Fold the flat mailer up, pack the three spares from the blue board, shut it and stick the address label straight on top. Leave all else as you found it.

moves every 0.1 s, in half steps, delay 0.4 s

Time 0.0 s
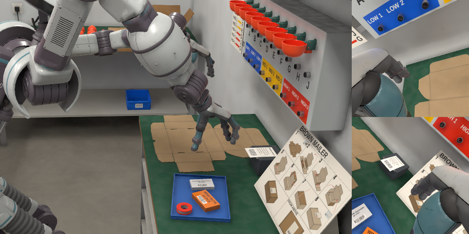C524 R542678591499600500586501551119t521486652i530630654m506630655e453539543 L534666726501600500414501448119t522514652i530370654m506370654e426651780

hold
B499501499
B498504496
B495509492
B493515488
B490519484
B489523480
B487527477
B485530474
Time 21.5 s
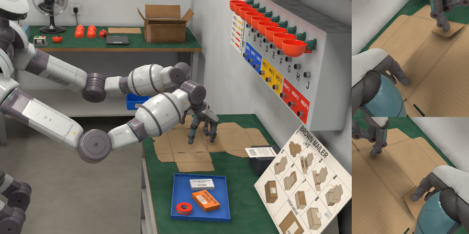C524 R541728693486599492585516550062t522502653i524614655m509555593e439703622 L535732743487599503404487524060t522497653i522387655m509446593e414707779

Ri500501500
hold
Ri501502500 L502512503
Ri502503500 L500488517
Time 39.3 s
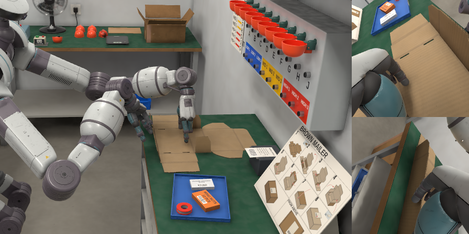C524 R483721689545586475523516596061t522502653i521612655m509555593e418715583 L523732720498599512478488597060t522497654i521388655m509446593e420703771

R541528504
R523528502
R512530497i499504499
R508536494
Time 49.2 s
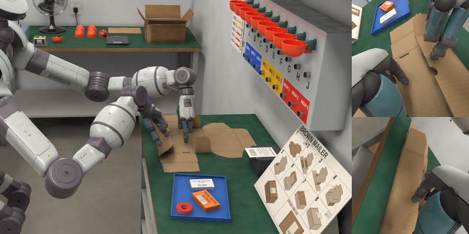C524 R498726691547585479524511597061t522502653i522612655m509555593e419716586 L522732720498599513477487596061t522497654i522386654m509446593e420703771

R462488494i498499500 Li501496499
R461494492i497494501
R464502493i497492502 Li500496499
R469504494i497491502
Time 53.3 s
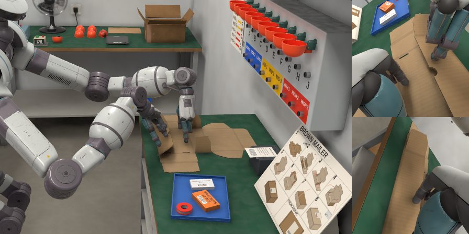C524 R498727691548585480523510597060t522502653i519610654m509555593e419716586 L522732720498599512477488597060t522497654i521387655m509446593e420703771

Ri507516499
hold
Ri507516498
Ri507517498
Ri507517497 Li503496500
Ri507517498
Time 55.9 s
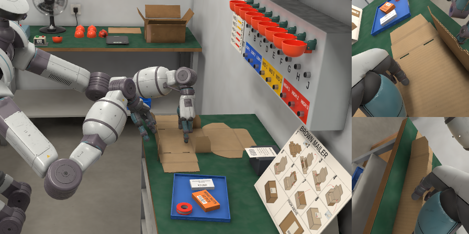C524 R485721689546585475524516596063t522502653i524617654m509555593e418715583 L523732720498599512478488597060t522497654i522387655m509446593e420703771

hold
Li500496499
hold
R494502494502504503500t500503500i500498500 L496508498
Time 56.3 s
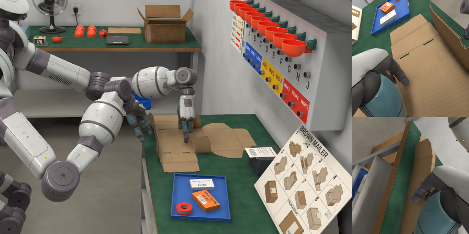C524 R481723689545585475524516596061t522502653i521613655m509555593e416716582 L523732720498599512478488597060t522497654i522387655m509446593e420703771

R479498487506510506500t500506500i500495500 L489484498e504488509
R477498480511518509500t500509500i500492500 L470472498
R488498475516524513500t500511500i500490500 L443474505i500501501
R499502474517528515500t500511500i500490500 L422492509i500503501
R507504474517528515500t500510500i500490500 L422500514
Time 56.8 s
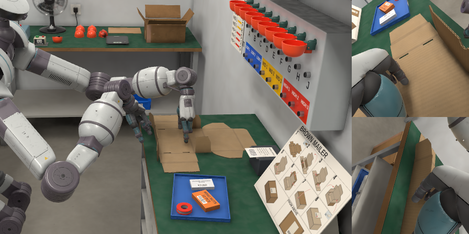C524 R480723688544586475526515595059t522504653i521612655m509555593e416716582 L522732720497599513478487597061t522497654i521385654m509446593e420703771

R510506472517528515500t499503500i500495500 L435502510
R509506470518528517500t500505499i501493499m500500499 L447502507
R507504471518528517500t500498500i500498500m500499500 L463502503
R507504471517528515500t500502500i500497500m500500501 L482502502
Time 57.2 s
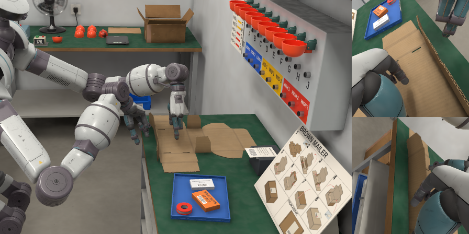C524 R477723683531593478541507591041t522516653i521600655m509555593e412719579 L510728721498599515478485596061t522497654i522385655m509446593e415707778

R507506471517528515500m500500501
R507506471517528515500t500512498i501488498m500500498
R507506471517528515500t500501500i500499500m500500499
R506506469517530515500t500501500i500501500
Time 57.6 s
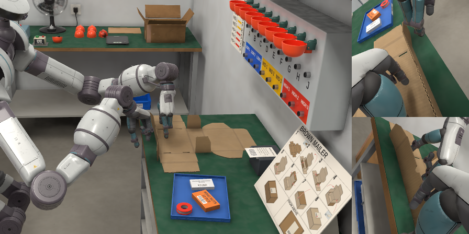C524 R478723677516598487558502581034t522520653i522594655m509554593e407722577 L500728722497599515478485596061t522497654i522386655m509446593e407713784

R506506469517528515500i499505501m500500501
R505504472516526513500e478510488 L500500500
R504504478515522512500
R503504483511518509500
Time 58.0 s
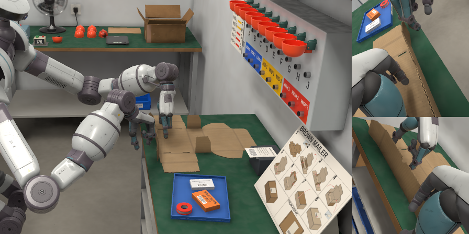C524 R479725672503600498574499568026t521525653i522589654m509554592e402725575 L500728722497599515478485596061t522497654i522386655m509446593e407713784

R504502488506512506500
R501502494
hold
R500500500500500500500
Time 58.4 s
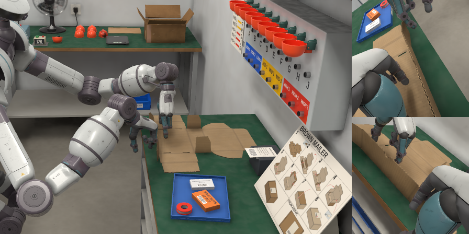C524 R480725667493599511585500552029t521524653i522592655m509554593e396728573 L500728722497599515478485596061t522497654i522386655m509446593e407713784

R500500500
R506500498 L492506498
R516500494 L479514497
R522500490 L476524497
R525500488 L487528499
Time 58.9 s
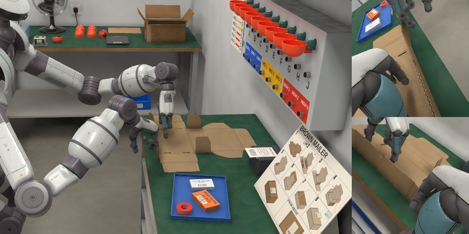C524 R480725666493599512587500550029t521524653i522592655m509554593e396728573 L500728722497599515478485596061t522497654i522386655m509446593e407713784

R527500489 L497524499
R530500492i500501500 L500516500
R534502496
R539504500
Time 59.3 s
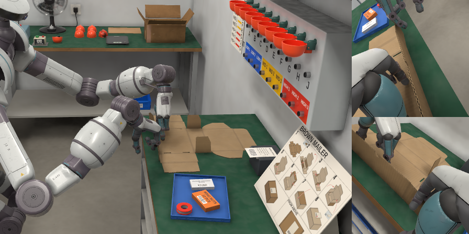C524 R484725664492599512586501550028t521524653i522592655m509554593e397727573 L496732722497599515478485596060t522497654i522387655m509446593e404716785

R542502508 Lt499500500
R544502516
R541502525
R537502533 Li500499500
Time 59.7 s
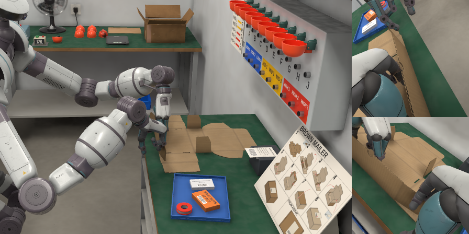C524 R489725663493599512586501550028t521524653i522592655m509554593e399726574 L496732722497599513478487597060t522497654i521387655m509446593e404717785

R530500540i499502499
R521500546 Lt501501500
R509502549 Lt501500500
R501502545
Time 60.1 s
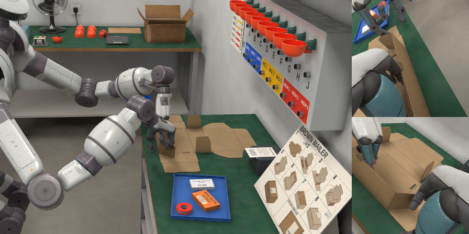C524 R499725668492599512587501550028t521524653i522591655m509554593e407725581 L496732721497599513478487597060t521497653i521387655m509446593e404717785

R497502536
R500502517
R501502504i500501501
hold
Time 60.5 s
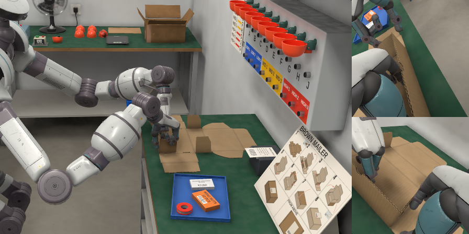C524 R501725676493599512587501550029t521524653i522593654m509554593e410725586 L496732721497599513478487597060t521497653i521387655m509446593e404717785

Ri500500501 Li500498500
hold
Ri500499500
R501502502i500499500
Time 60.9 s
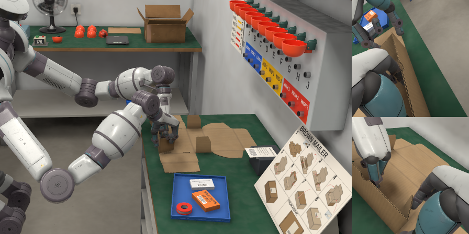C524 R500725680493599512587500550030t521524653i521594655m509554593e411726589 L496732721497599513478487597060t521497653i521387655m509446593e403717785

hold
Ri500499500
R500502500i500499500
hold
Ri500498499
R502502503t500503501i501495500
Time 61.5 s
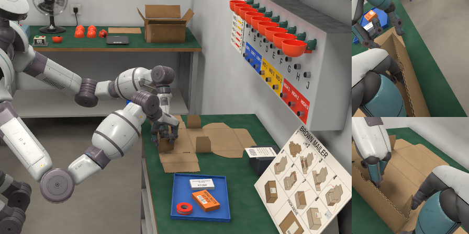C524 R500725680493599512587500550029t521524653i521593655m509554593e411726589 L496732722497599513478487597060t521497653i521387655m509446593e403717785

R503502508t500504500i501494500
R501502516t500504500 Li501498500
R497502524t500505500i501495500
R493502526i501495500 Li501497499
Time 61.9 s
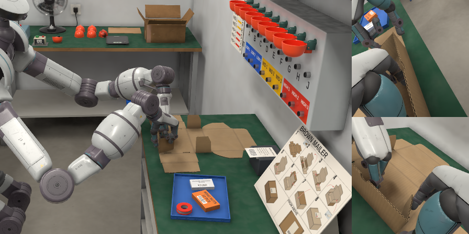C524 R500725680493599512587500550029t521524653i522592655m509554593e411726589 L496732722497599513478487597060t521497653i521387655m509446593e403717785

R493502522t500499500i500495500
R495500518t500498500i500495500
R496500515i500495500
R495502513t501507499i501496499
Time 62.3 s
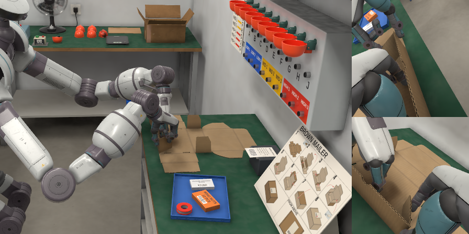C524 R500725683493599512587500550023t521527653i523586655m509554593e412726591 L496732722497599513478487597060t521497653i521387655m509446593e403717785

R493502512t502515497i502490497m500500497
R493502512t502516497i502490497m500499496 Li500498501
R495500511i501491497
R496502508t500508498i501494498m500500496
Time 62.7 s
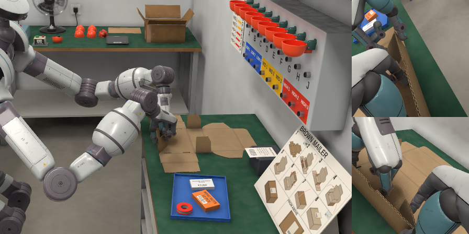C524 R498725687493599512587500550020t521527654i523579655m509554593e413727594 L496732722497599513478487597060t521497653i522386654m509446593e403717786

R496502508m500500496
Rt500507499i501495499m500500496
Rt501509498i501492498m500500496
R499502503t502513497i502490497m500500496
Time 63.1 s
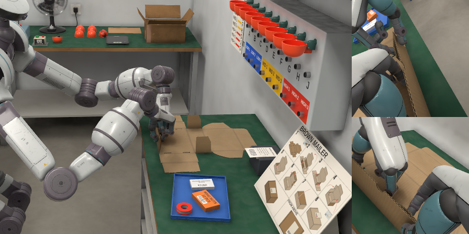C524 R496725689493599512587500550002t522539651i525570652m509553589e412727595 L496732722497599513478487597060t521497653i521387655m509446593e403717786

Rt502515495i502487495m500500496
Rt503518494i503485494m500501497
Rt503520493i503483493m500501498 L503510501
Rm500502498 L514478507t500496500i500502500
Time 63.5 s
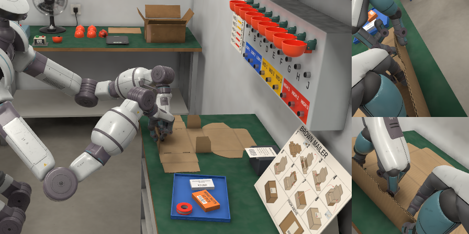C524 R496725689493599512587500550001t521540652i525569652m509554583e412728595 L496732721497599513478487597060t521497653i521387655m509446593e404717785

Rt502523492i503480492 L527436515t500493500i500506500
L529406521503498501500t500490500i500510500
Rt502523492 L518406527501496502500t500490500i500510500
Rt502524492i504479491 L504428531500488500500t500490500i500510500
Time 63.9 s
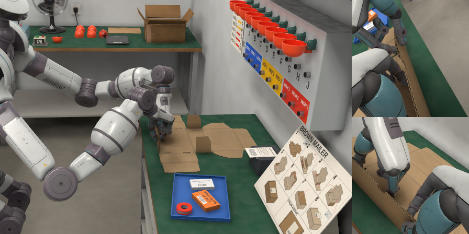C524 R496725689493599512587500550000t522541651i525568652m509555580e412728595 L496732722497599513478487597060t521497653i522387655m509446593e404717785

L495450532497480499500t500491500i500510500
L487476531496472501500t500501500i500501500
L480492531493466500500t500491499i501510499m500500498
L478500532493462500500t500500499i500503500m500500501
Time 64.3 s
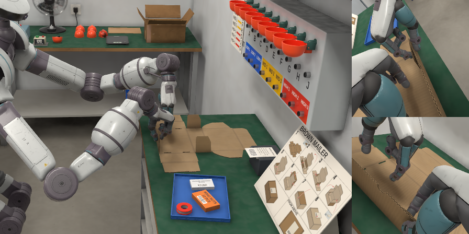C524 R496725690493599512587500550000t522542651i525568653m509556579e412728595 L501714727496599514476485596044t522486654i522398655m509446593e411706787

L476502533493462500500t500496500i500504500m500500501
L476502533493462500500t500496500i500505500m500500501
L475502531493462500500t501486498i502515497m500500496
L477502530493462500500t500499500i500499500m500500501
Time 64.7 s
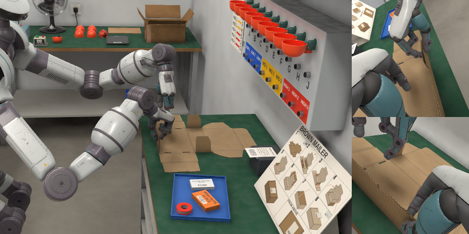C524 R496725690493599512587500550000t522542652i525568653m509556579e412728595 L498709732494599510459488590036t522481653i522404655m509446592e407708791

L477500530493462500500m500500501
L475502531493462500500
L475500531493462500500
L475500531493464500500
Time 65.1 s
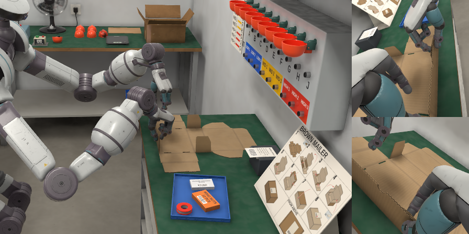C524 R496725690493599512587500550000t522542652i525568653m509556579e412728595 L492709739493600502432494573018t522470652i523417653m509446591e395716798

L475500531493464500500
L473502528493464500500
L470504523496464501500
L456510503497474499500
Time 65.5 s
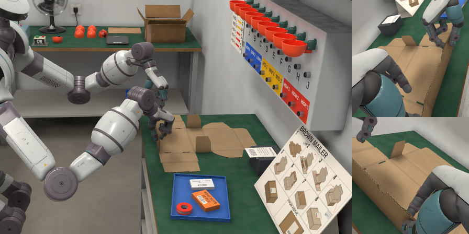C524 R496725690493599512587500550000t522542652i525569653m509556579e412728595 L488709744493600495416497555028t521476653i522408655m509446593e388720802

L442518481498486501500
L444538475498494501500
L463556481e451536492
L482564491e457532490
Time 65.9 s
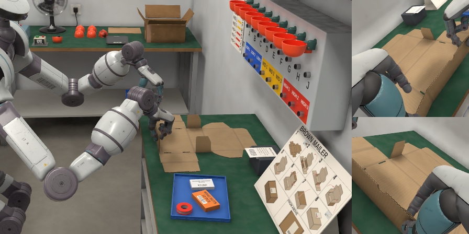C524 R496725690493599512587500550000t522542652i525568653m509556579e412728595 L481709750496599487404500528028t521476653i522408655m509446593e377726805

L497558499
L514538514
L529514529
L533500528
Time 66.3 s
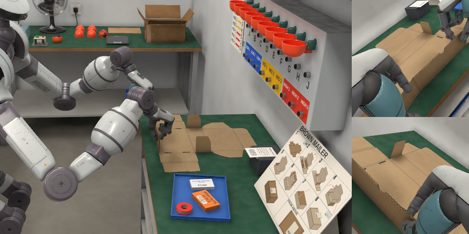C524 R496725690493599512587500550000t522542652i525569653m509556579e412728595 L471718746497599486403501524028t521476653i522408655m509446593e367734804

L531500520
L531502510i499499500
L538502506
L543500500
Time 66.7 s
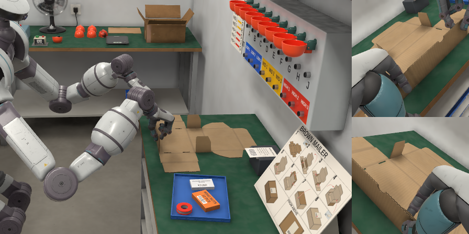C524 R496725690493599512587500549000t522543652i525569653m509556579e412728595 L475724750497599486403500524028t521476653i522408655m509446593e366733804

L546500493i499498499
L544500483
L541500475
L534500465i499498500
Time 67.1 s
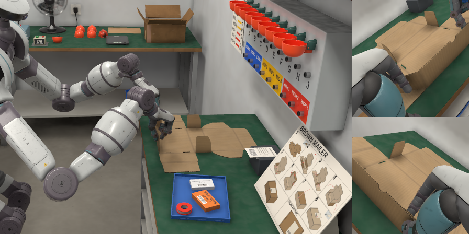C524 R496725690493599512587500549000t522543652i525569653m509556579e413728595 L482725752496599486403500525028t521476653i522409655m509446593e371732803

L526500460
L518500454
L510500457i499499501
L503502472
